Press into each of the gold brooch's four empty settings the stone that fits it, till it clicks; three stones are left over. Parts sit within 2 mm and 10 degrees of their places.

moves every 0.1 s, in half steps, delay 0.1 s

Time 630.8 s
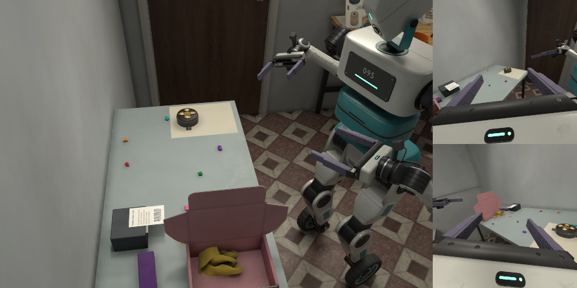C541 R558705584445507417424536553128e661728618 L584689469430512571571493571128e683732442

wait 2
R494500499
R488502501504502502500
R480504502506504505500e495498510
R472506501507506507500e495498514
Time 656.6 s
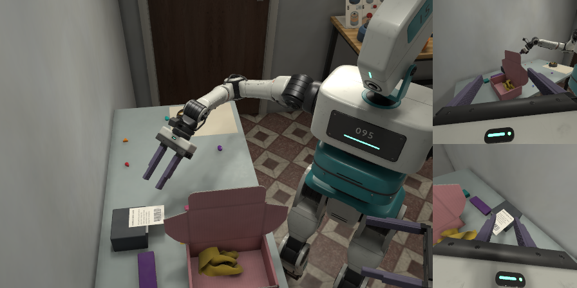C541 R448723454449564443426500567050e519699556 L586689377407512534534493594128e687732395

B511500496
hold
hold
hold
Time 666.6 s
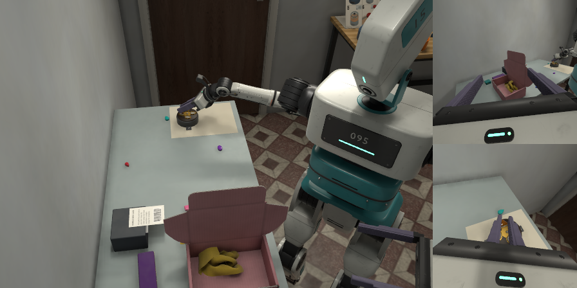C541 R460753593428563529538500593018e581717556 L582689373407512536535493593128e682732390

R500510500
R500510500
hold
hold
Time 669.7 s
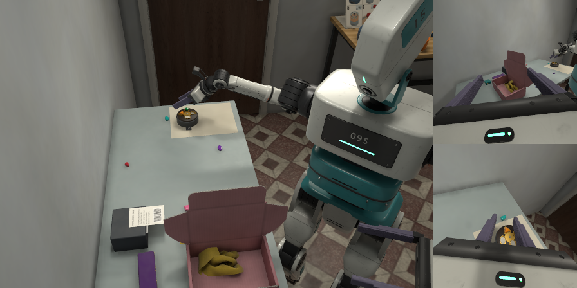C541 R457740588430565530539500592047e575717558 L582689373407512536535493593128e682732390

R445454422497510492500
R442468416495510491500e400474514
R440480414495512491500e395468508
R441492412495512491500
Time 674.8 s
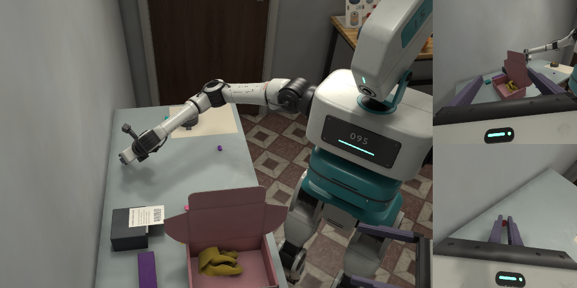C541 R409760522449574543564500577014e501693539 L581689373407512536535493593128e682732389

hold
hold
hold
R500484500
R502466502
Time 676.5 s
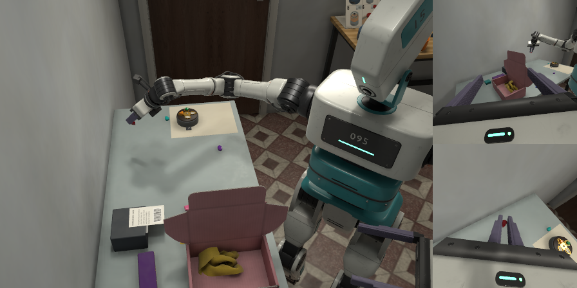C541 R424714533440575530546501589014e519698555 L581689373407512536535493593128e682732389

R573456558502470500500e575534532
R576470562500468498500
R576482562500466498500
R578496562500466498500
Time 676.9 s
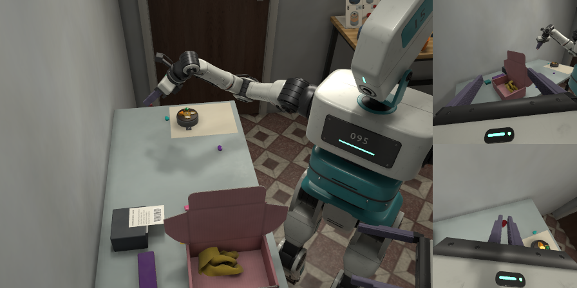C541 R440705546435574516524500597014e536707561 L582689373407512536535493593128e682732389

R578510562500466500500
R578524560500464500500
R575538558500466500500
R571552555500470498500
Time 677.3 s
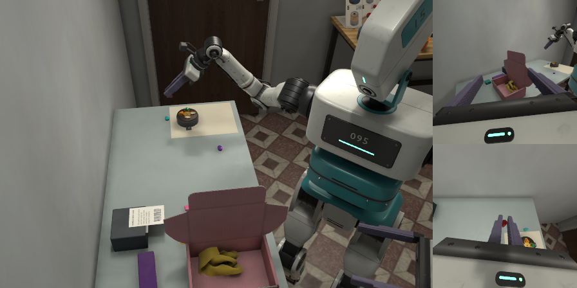C541 R455707558433574501501500600014e550713561 L582689373407512536535493593128e682732390

R565564551500472498500
R560574546500474500500
R550584539500478500500e553528471
R541590532500482498500e539528470
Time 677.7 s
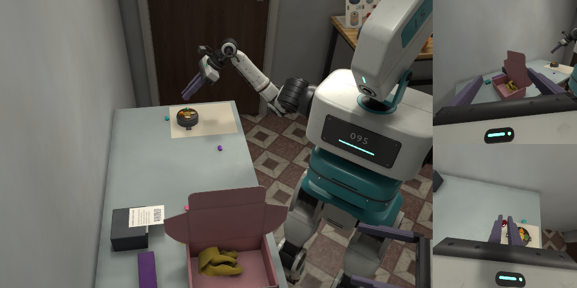C541 R469720569434574486480500598014e566719557 L582689373407512536535493593128e682732389

R530594523500488498500
R520590516500492500500
R511578509502496500500
R506558505502498500500
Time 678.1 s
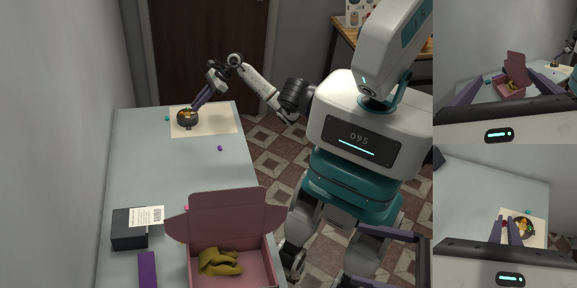C541 R476740575436574479470501595014e574725551 L582689373407512536535493593128e682732390

R502538500
R502520500e497508492
R500508500
hold
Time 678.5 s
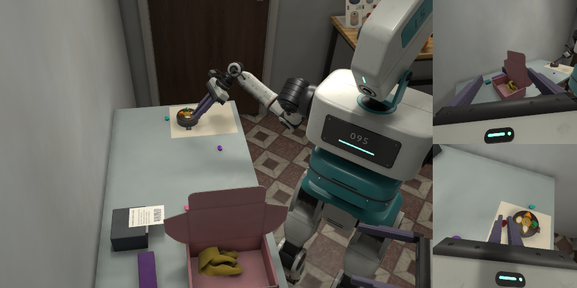C541 R477749575436574479469500595014e575728547 L582689373407512536535493593128e682732389

hold
hold
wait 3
R497500514
R491500527
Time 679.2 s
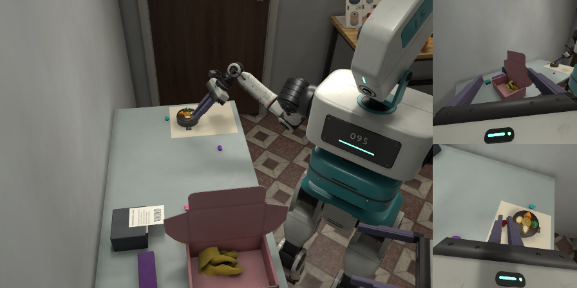C541 R477749576436574479469500595014e575728547 L582689373407512536535493593128e682732389

R486500541
R483500551
R483502553
R485506547
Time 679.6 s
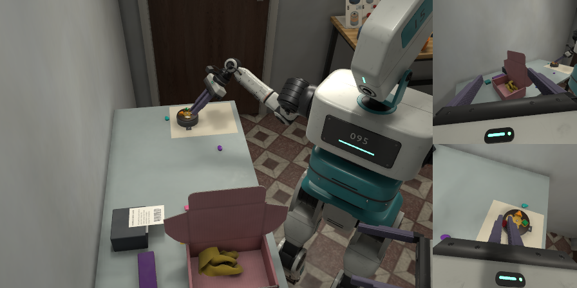C541 R474750585436574478468500595014e571724552 L582689373407512536535493593128e682732389

R488508537
R491510527
R496512516e486500501
R499514508
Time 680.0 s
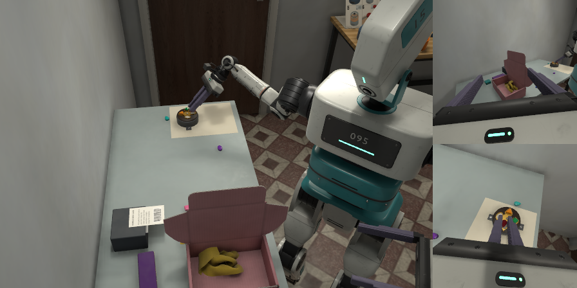C541 R471752593436574479468500595014e566721556 L582689373407512536535493593128e682732389

R500514504
R500512502
R500512500
R500510498
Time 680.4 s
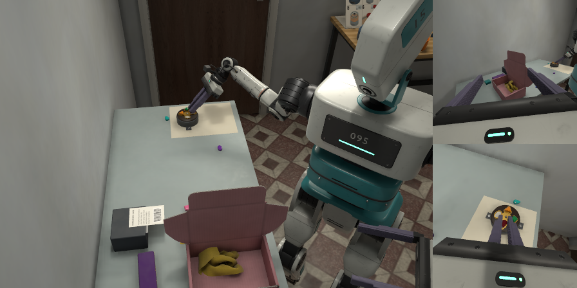C541 R471755593436574479469500595014e566722555 L582689373407512536535493593128e682732390

R500506498
hold
hold
R500512500
R500516500
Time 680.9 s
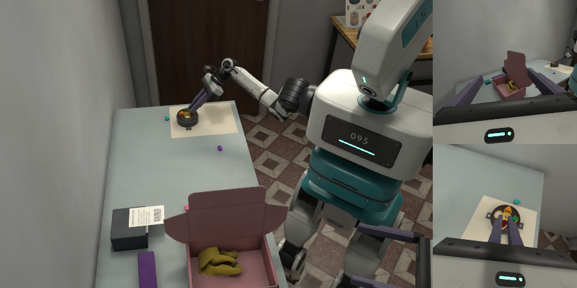C541 R471755593436574479469499595014e566722555 L582689373407512536535493593128e682732390

R500520500
R500524500
R500528500
R500528500
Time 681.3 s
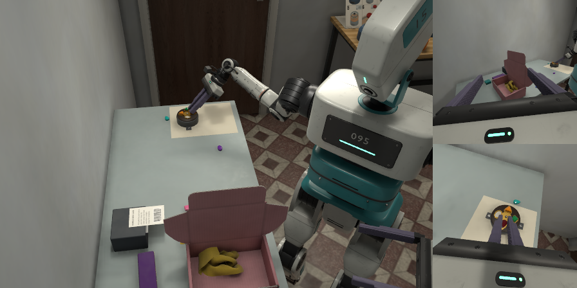C541 R471755593435573479469499595014e566722555 L582689373407512536535493593128e682732390

hold
hold
R500516500
R500506500
R500500500
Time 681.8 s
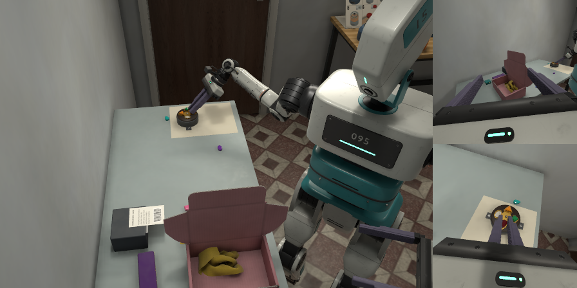C541 R471755593435573479469499595014e566722555 L582689373407512536535493593128e682732390

R498496500
R498494500
hold
hold
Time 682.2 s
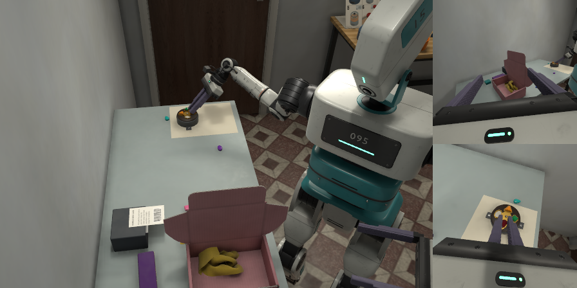C541 R471755593437575479469500595014e566721555 L581689373407512536535493593128e682732389

R500496500500500500510
R500498500500500502507
hold
R498496500498500500533
R494488497
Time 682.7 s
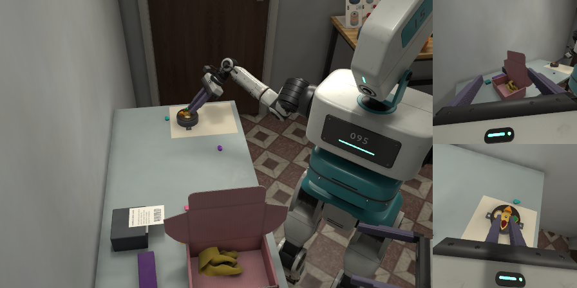C541 R471754593436574479469500595021e566721555 L582689373407512536535493593128e682732389

R489476491500498500500
R476460476500494500500e483496504
R464450458500490500500
R462448434500482500500
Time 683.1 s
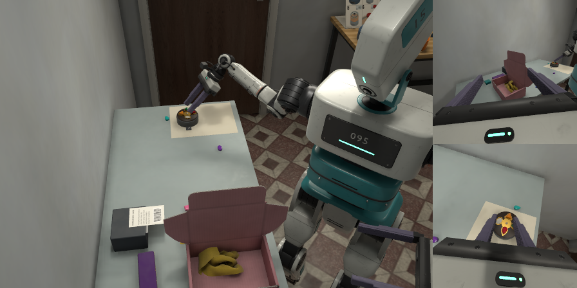C541 R467747589437574477466500594047e564720557 L582689373407512536535493593128e682732390

R469448412500472500500
R482452402500466502500e478494504
R494462397498462502500e480500498
R506470398498460500500e484500498
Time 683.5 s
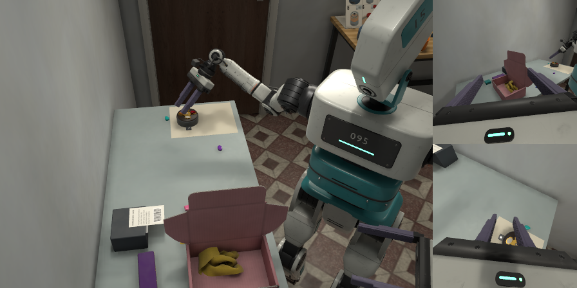C541 R462736568444574463444500583047e558718558 L581689373407512536535493593128e682732389

R512476401498460500500e486500499
R518482403498460502500e497492506
R520486403498460502500e503486512
R525488406498462500500
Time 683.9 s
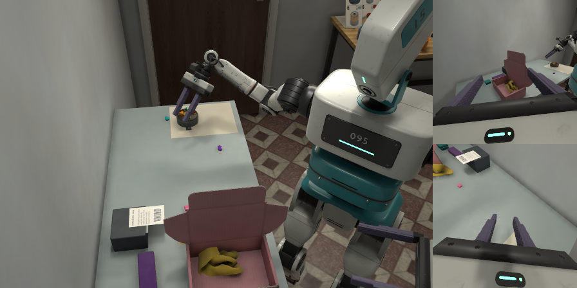C541 R464732549455574449425499566047e556718559 L581689373407512536535493593128e682732389

R527490406498462500500
R529492408498460500500e495484512
R531496411498460500500e495480514
R535498413498460500500
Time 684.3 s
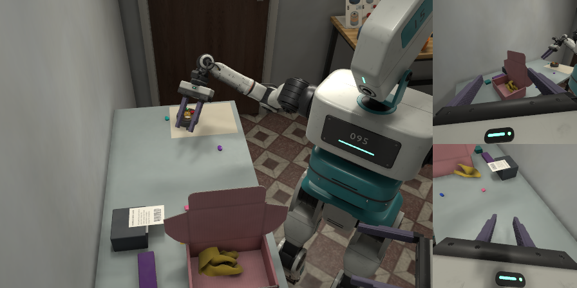C541 R470730529472573438409500541047e556715560 L581689373407512536535493593128e682732389

R537500413496460500500
R537502413498462500500
R541504414498462500500
R543506416498460500500e481484508
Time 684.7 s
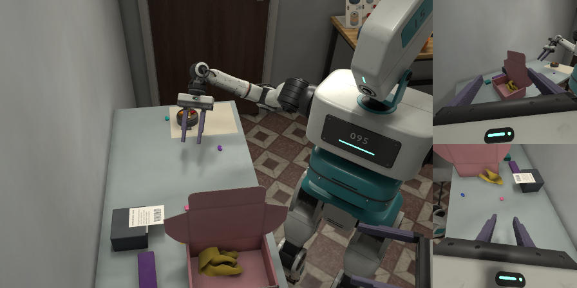C541 R478730509491573432401500513047e552714560 L581689373407512536535493593128e682732390

R544508418498462500500e479478512
R548512418498462500500
R550514419498462500500
R550516421498462500500
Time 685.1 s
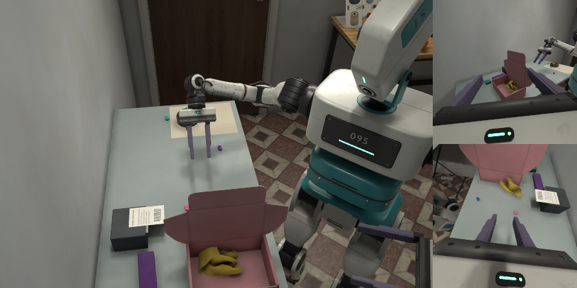C541 R490733489514572432402500480047e546712561 L582689373407512536535493593128e682732389

R554518423498462500500
R560524426498462500500
R563530428498462500500
R569536431498462500500
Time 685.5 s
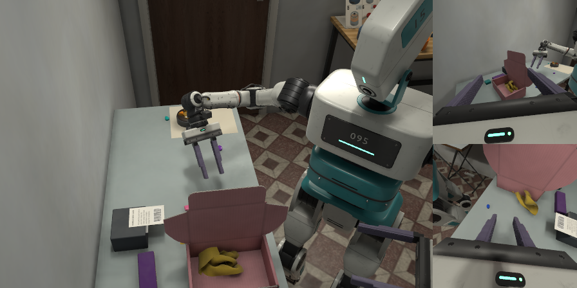C541 R503738472533571438412500453047e537712558 L582689373407512536535493593128e682732389

R575544435498464500500
R579552450498468500500
R578558466500474500500
R566554483500482500500
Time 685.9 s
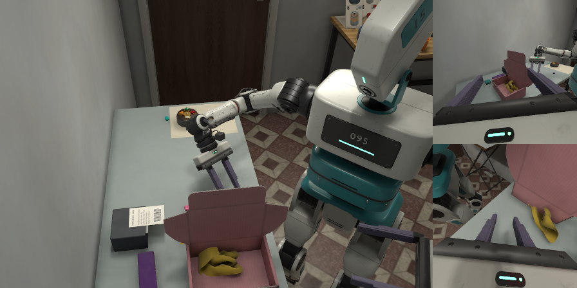C541 R520749461548571448426500432047e533714554 L581689373407512536535493593128e682732389

R553546495498490500500
R536534504
R520522506
R508510503
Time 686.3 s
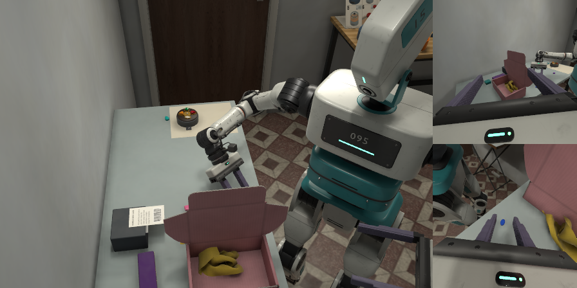C541 R528757461550571450430500429047e537716555 L582689373407512536535493593128e682732389

hold
hold
hold
R504512496500498500480
R509526493500496500500
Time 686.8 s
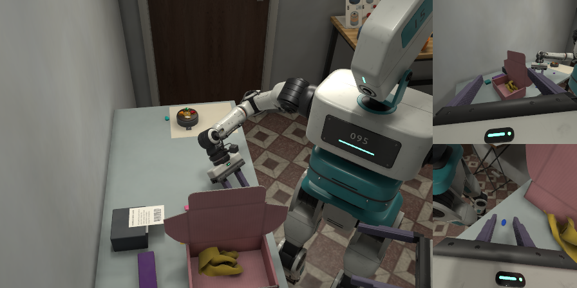C541 R529757461550571450429500429047e539716555 L582689373407512536535493593128e682732389

R511534491500494500500
R511536491500494500500
R507530493500496500500
R502522496502498500500
